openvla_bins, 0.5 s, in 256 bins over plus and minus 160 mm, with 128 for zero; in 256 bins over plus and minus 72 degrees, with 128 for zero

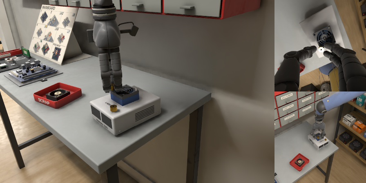R -74 -27 679, 5 90 44, 17 43 -89, 22, tips 0 -23 177, 15 21 178, -15 22 178. Base. Camera 1140, -5 -90 -43

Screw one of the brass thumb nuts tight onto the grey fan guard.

126 129 127 124 42 85 36 128 128 128 128 128 128 128 128 128 128 128 128
